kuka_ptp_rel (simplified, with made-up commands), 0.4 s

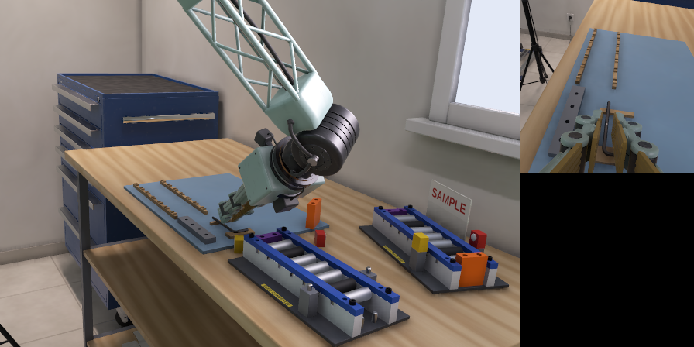R joints 22 77 61 50 74 40, 949 -99 58, 0 79 -62, 100 0 0, 15. Torso joints 264. Base. Camera 421 -951 429, 55 79 -27, 83 -56 6

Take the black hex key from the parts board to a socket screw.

PTP_REL {A1 -0.02, A2 1.10, A3 -0.77, A4 0.09, A5 -0.23, A6 -0.27}
